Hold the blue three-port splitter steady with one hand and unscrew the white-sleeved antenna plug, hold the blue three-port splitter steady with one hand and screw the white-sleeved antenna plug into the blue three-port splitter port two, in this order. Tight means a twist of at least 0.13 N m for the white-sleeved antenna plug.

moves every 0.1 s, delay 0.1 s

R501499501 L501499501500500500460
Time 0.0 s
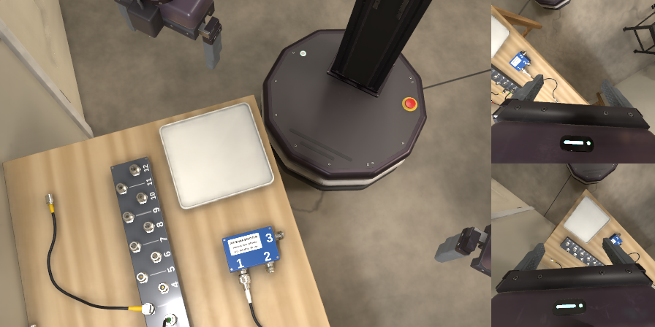C573 R477651337500600500588500452110e470575412 L571648259500600500588500452110e623577315

R503501496499494500500 L498499501501502502460
R506504488498485500500 L494499501502506505460e498501499
R509507481497476500500 L490499500504510508460e499503498
R511508476497469500500 L489499500504512511460e502505495
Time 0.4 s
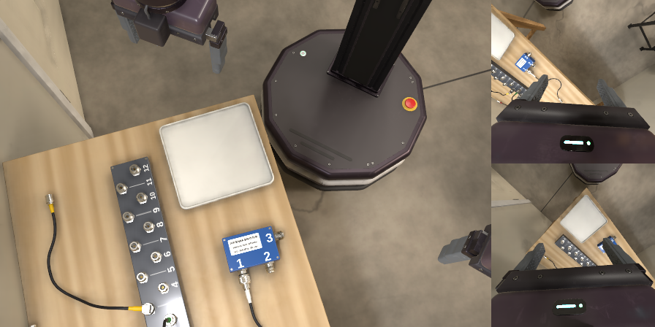C573 R478652333500600498594499466110e471575411 L569648259495600502585505447086e623577315

R513510472496463500500 L486499500505514513460
R514512469494459501500e502507477 L484497500505515515474
R514514469494457502500e499511475 L482497500504516517500
R513516470494456503500e498514474 L481497501503517518500
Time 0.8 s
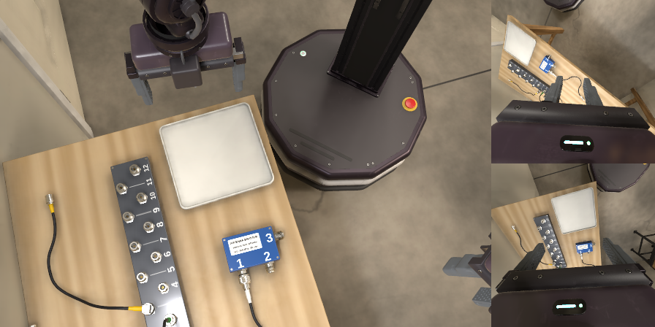C573 R484657320502600492597500524110e473576402 L562648259476596513568526431038e625580313

R513517470493455504500e498516475 L480496500502517519500e506519486
R513518471493455504500 L480496500501517520500e504523485
R513519472493456505500e505510478 L481496499500516520500
R512519473492456506500e503513478 L481495500499515520500
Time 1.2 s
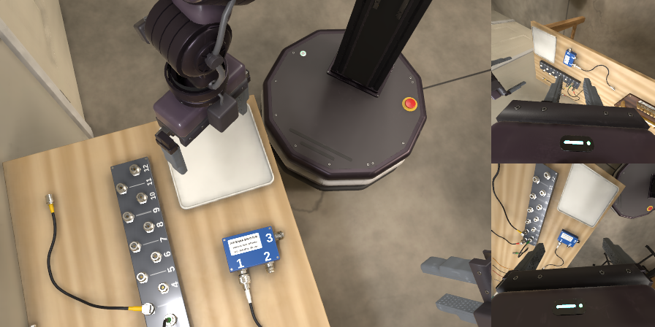C573 R489665306504599485560510580110e473581392 L553646258455586525537543418038e630587308

R511519474492456507500e504512479 L481495500498515521500
R511521476492456508500e504514480 L481495500498514522500
R510523477492456509500e504515480 L481495500497513523500
R509524478492456509500e503517481 L481495500496512523500
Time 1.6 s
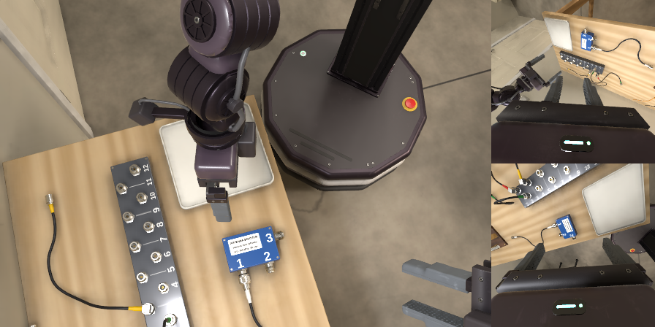C573 R495675294505597478496523597110e475586384 L545644257436569535503547412038e633595304

R509524479492456510500e502518482 L481494500495511523500
R508525480491457511500e503519482 L481494499495510523500
R508526481491457512500e502521483 L482493499494509523500
R507527482491458513500e500524485 L482494500494507524500
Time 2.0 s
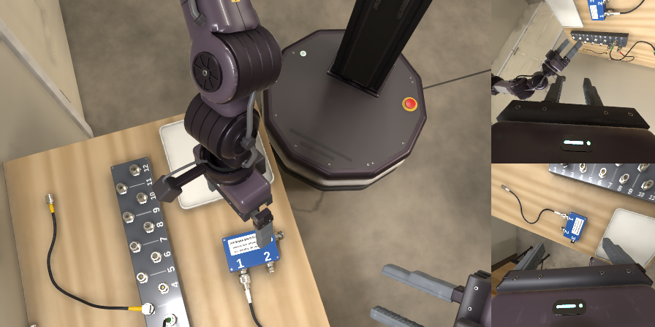C573 R499686284507595471433527569110e476593376 L536642256423547543473536411038e636607300

R507528484491459513500e500525486 L483494499494506523500
R507528486491460513500e501524487 L485495499494505521500
R505526488491463513500e502522488 L486494500494503519500
R504523490492468512500e502520490 L488495500495502517500
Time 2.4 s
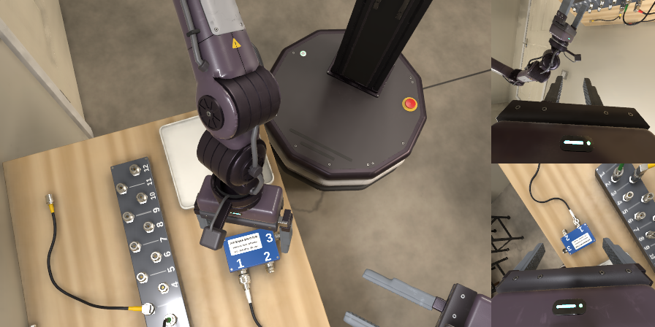C573 R502699277509593464402515513110e476603370 L529640255415524547456516412038e635619297

R503518492494474510500e501520492 L491495501496501514500
R503515495495480508500e501517493 L492497501496501511500
R501510498497488505500e502509496 L495498501498500507500
R500503500498495502500 L497498502499500503500
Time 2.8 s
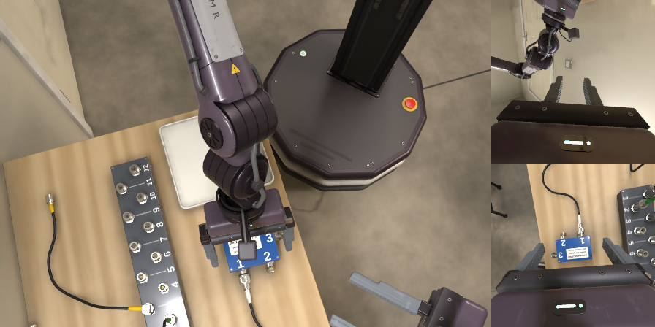C573 R504707273510591460403501477110e476610367 L526639254413510547452501412038e634627296

hold
hold
hold
hold
hold
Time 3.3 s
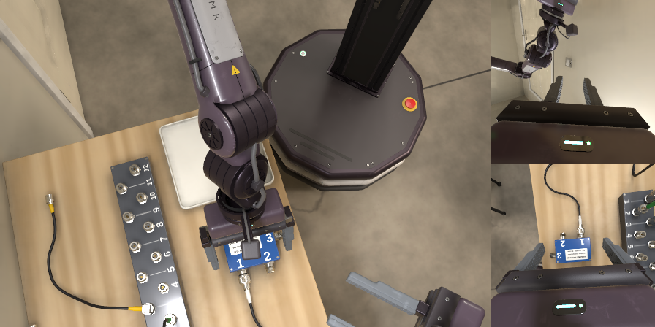C573 R503707272510591459403500475110e476610367 L525638254412509547453500412038e633628296

R500499503 L499499504
hold
hold
R499499502
hold
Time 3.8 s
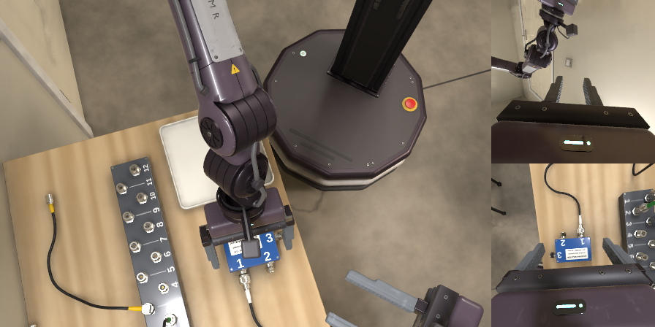C573 R503707273510591459403500475110e476610367 L525638254412509547452500412038e633628296

R500501501
R501507501
R502515502
R502521502
R502523501
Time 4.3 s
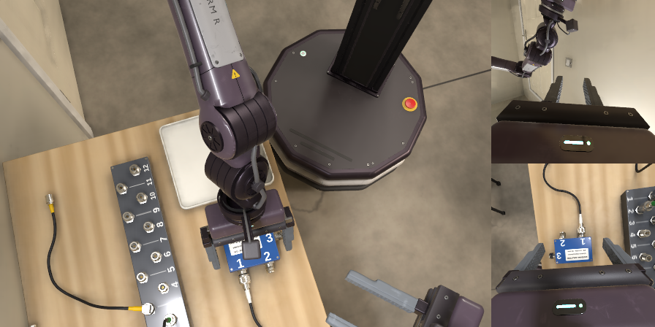C573 R504711273510591459403500475110e476612366 L525638254412509547453500412038e633628296

R501522501
R501519501e500523496
R500514501e500519497
R499511502500500500460
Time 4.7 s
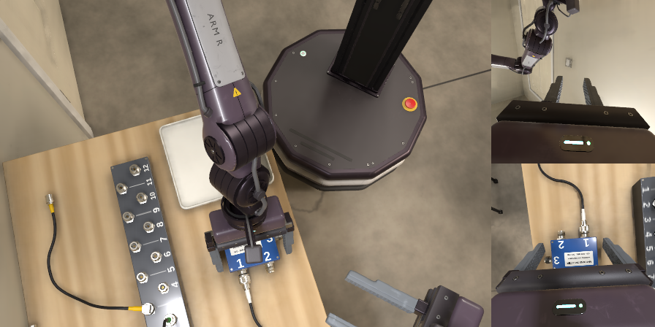C573 R505721273511591459403500475110e477621364 L525638254412509547453500412038e633628296

hold
R500501502
hold
hold
